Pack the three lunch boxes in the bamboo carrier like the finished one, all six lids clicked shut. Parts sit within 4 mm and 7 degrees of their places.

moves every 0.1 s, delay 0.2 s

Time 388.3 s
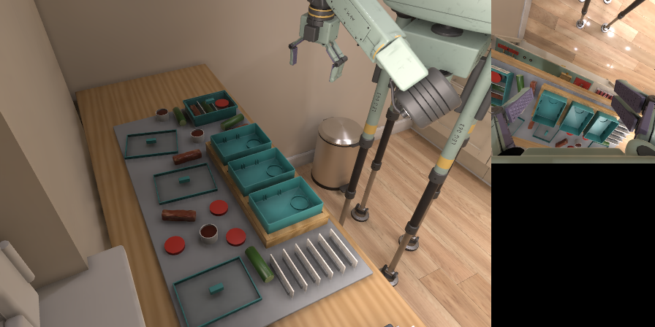C542 R543614472500600500577500436120e587594405

hold
B503500496
B509502484
B519503469
B528504455
B535505444
B539506435
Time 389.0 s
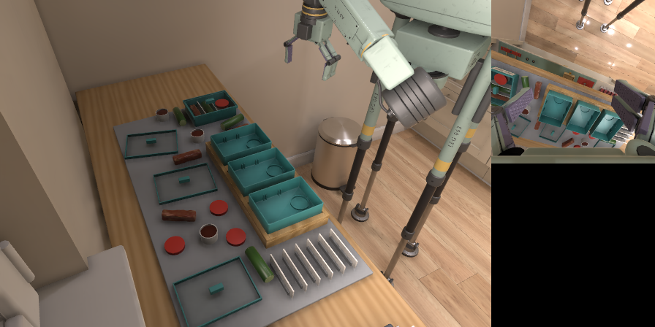C542 R534614477500600500570500428120e575594405

B542505431
B543505430
B541505433
B535505442
B528504453
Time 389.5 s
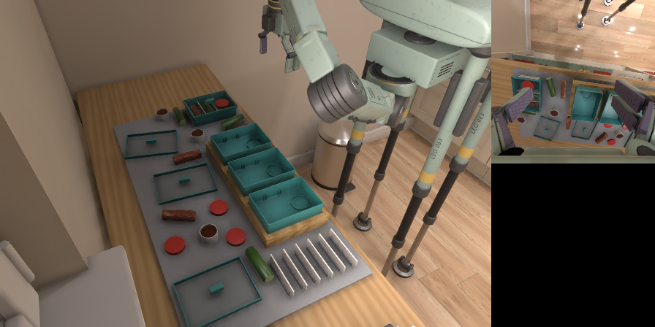C542 R515614489500600500552500414120e536594411

B520503466
B511501482
hold
hold
hold
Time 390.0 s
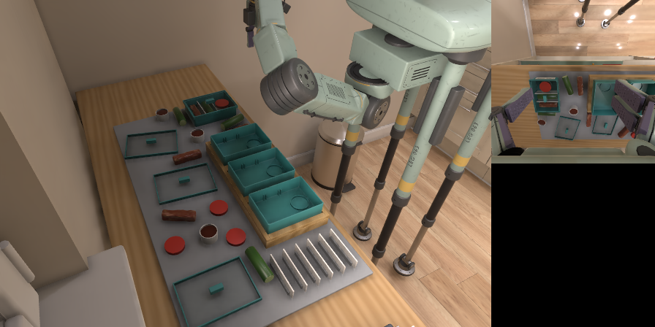C542 R508614497500600500542500409120e520594417

hold
hold
R496504496500499500460
R491509491500499500460
R483516484500498500460
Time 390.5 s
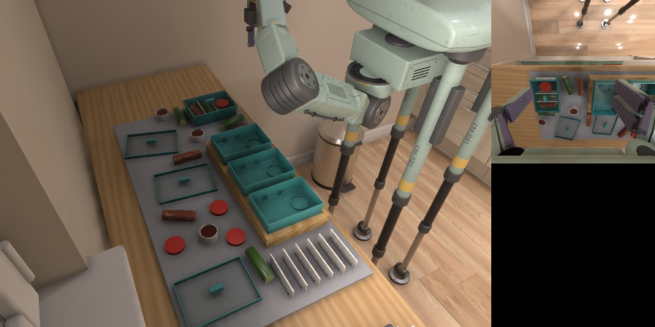C542 R507614496500600500543500410120e520594417

R477523478500497500460e510512480
R473528474500496500460e516509477
R473530473500496500460e513514478
R477532477500497500460e509516482
R483534483500497501460e513507485
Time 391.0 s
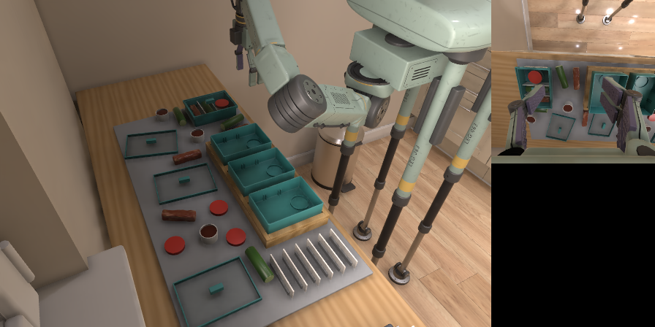C542 R494629484501600500548500412077e525601407

R491534491500498501460e511505488
R496534497
R499535500
R500535500
R501531500
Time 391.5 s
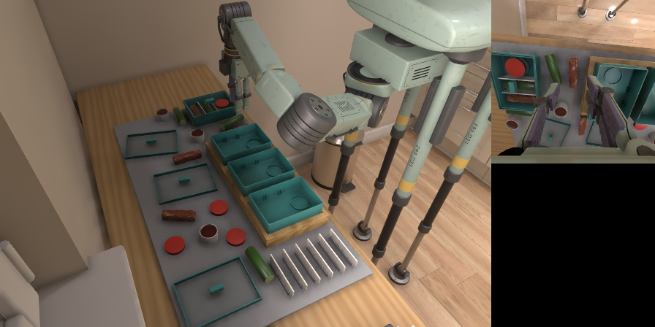C542 R491648480500600500550500413033e528607401

R500527500
R500519500
R500512500
R500505500
hold
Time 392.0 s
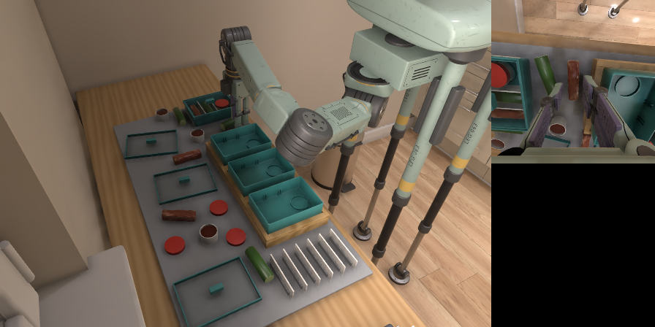C542 R491658480500600500550500413033e527614399

hold
R500505500
R499511499500501500500
R499515499
R500515500
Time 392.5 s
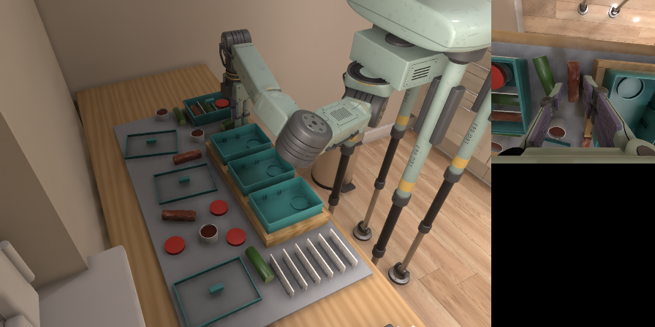C542 R491661480500600500550500413033e527615399

R500511500
R500506500
R500503500
hold
hold
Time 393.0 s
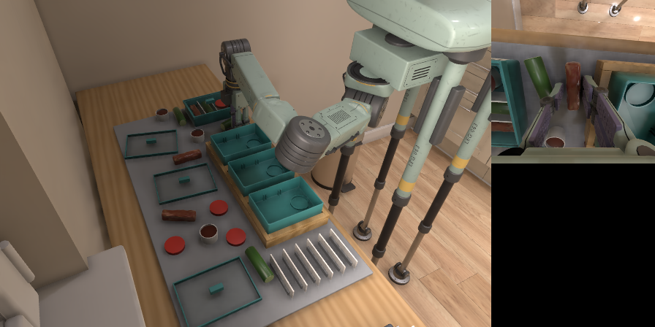C542 R490666480500600500549500413033e527617398

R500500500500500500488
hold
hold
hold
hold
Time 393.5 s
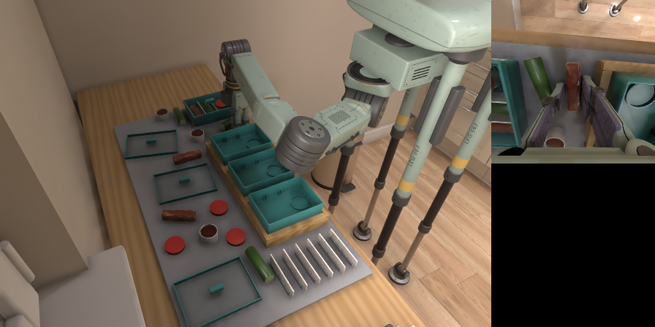C542 R490666480500600500549500413023e527617398

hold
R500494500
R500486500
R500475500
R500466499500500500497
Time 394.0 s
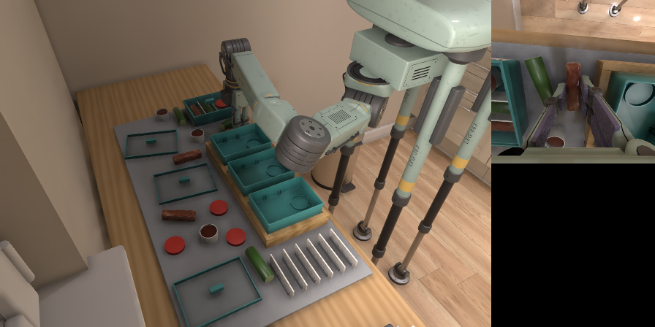C542 R490663480500600500549500413023e527616398

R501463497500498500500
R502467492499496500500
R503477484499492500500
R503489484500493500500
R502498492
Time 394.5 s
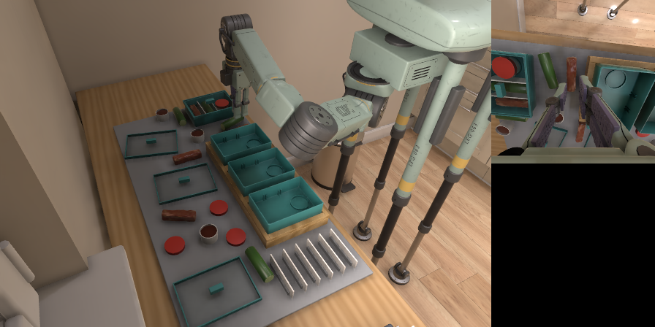C542 R491646477499600500555500416020e531608398

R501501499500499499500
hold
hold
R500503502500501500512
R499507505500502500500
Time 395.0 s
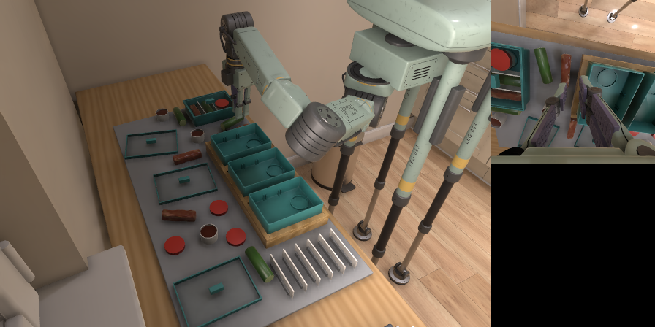C542 R492646475500600500557500418020e532608397

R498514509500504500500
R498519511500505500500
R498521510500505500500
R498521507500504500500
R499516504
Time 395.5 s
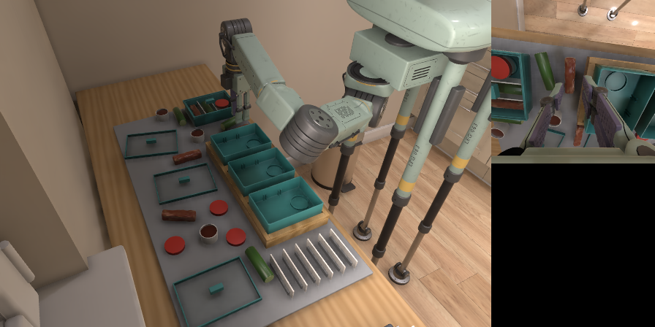C542 R491655479500600500551500414032e528612399

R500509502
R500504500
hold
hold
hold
